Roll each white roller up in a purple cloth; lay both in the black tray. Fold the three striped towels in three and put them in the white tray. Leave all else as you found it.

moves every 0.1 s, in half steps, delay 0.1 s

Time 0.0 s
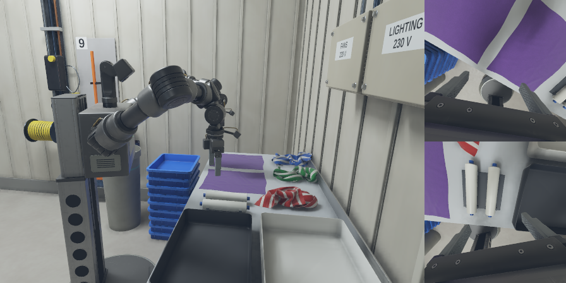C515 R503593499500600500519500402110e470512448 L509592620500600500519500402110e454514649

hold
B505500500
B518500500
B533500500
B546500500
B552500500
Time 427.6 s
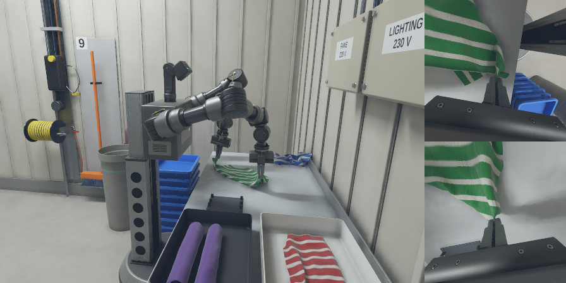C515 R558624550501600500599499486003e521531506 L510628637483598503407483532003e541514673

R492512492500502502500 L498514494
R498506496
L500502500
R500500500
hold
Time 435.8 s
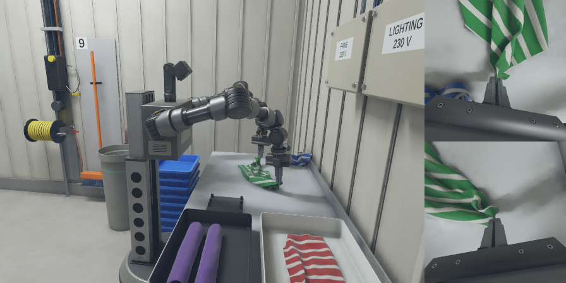C515 R579624545508600498588492452003e525530516 L575627645500600500412500548003e546530693

hold
hold
hold
R496490500 L496490500
R490478500 L492478500
R482458499 L484458497
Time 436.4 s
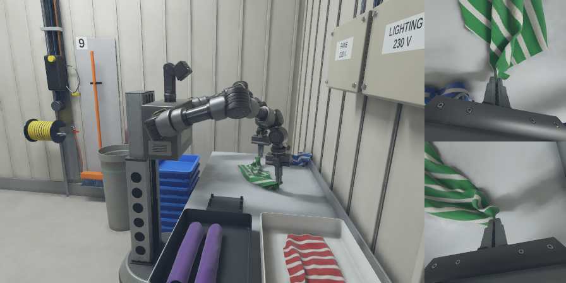C515 R579622545509600498588492452003e524529515 L575625645500600500412500548003e546529693

R472444501 L478442497
R466428501 L472428497
R460418501500500502500 L468420497
R456412500 L466414495e468440505
R452412502 L464412497
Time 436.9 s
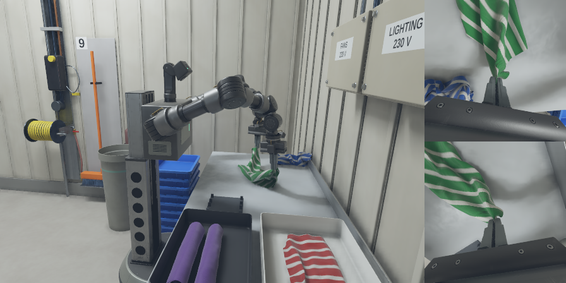C515 R570604545508600499588492453003e516517511 L568607644500600499412500548003e540517696

R450416500500500502500 L462414497
R450420500502500504500 L462418497
R448424500 L460422497
R444426500500500504500e448444494 L458424497502500502500e454440500
R436424498500500506500e440436502 L452420498502500504500e444432496
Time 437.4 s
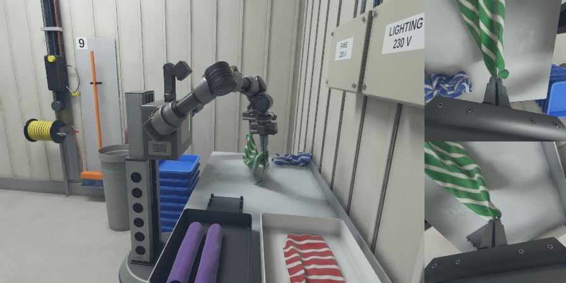C515 R557584545507600499588494452003e504504507 L558586643500600500412500548003e530503698

R430422498500498508500e438440498 L446416498502498504500e444438500
R424424497502498508500e432444498 L442418498500498506500e450452504
R422428499502498508500e426444499 L442422498500498506500e444450502
R422434499502498510500e430452498 L442428500502498508500e438448500
R420438497502498510500 L440434500502498508500e442454500
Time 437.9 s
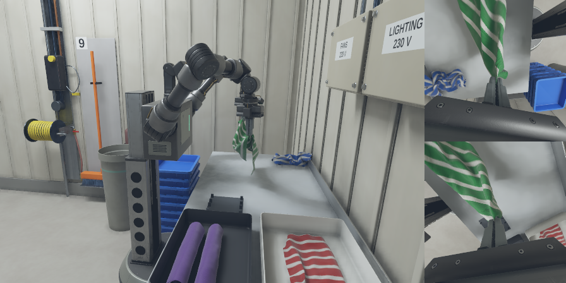C515 R538565545501600500589499454003e487489506 L544565643496600500411496546003e515489699

R422448497502498510500 L440446500502498508500
R426460497502496510500 L444458500502498506500
R428472498502496510500 L444470500502496506500
R426480497502496510500 L440478502502496508500
R422482497502496512500 L436482504502496508500
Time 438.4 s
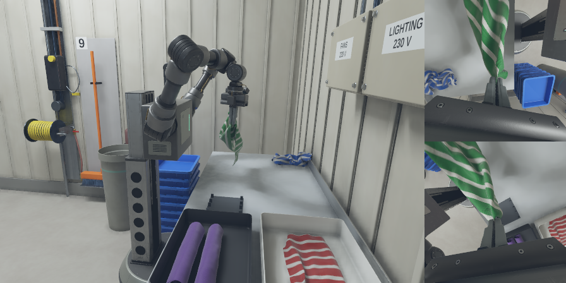C515 R519555544493600501590507456003e474485501 L528555643490600502411490544003e506483701

R420484497502496512500e455494482 L434484504502496508500
R426486497502496512500 L438486502502496508500
R434490498502496512500 L444490502502496508500
R450492498502496510500 L458492503502496508500
R468496499 L472496503
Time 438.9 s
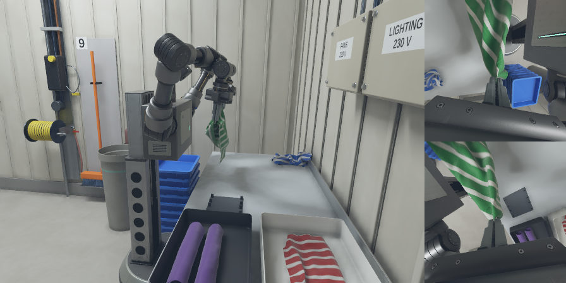C515 R501552543484599502590515460003e464485496 L513552643484599503410484540003e503483705

R484498499502498504500
L496500500
hold
hold
hold
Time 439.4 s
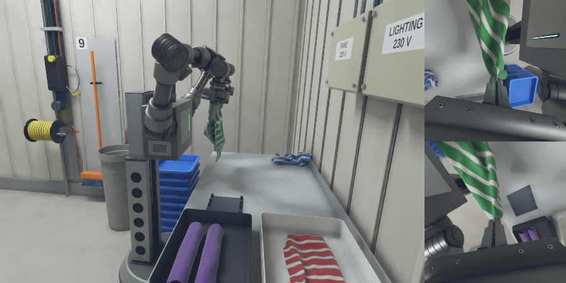C515 R499552543483598502590517461003e463485495 L512552643483599503410483540003e503484706

hold
B496500501
B485500501
B469500500
B455500499
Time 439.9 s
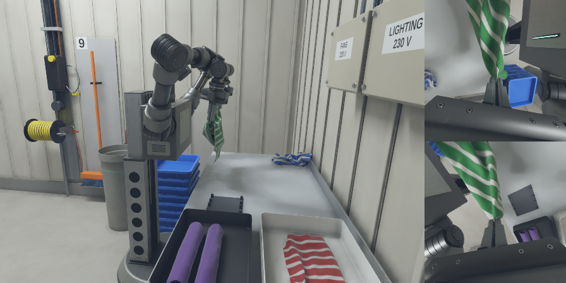C515 R495552544482598503590518461003e457485496 L507552644482598503410483540003e496484707

B447500500
B445500500
B449500500
B459500500
B473500500
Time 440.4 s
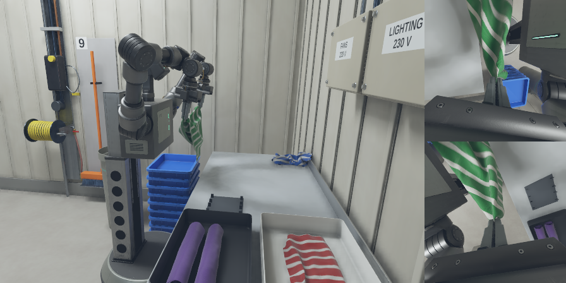C515 R466551548483599502590517461003e431485500 L478551648484599503410484540003e470484711

hold
hold
hold
hold
hold
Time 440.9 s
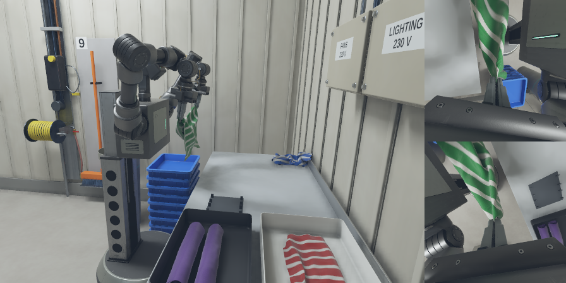C515 R465552548482598502590517461003e428485500 L477552648483598503410483540003e468484711

hold
hold
hold
hold
hold
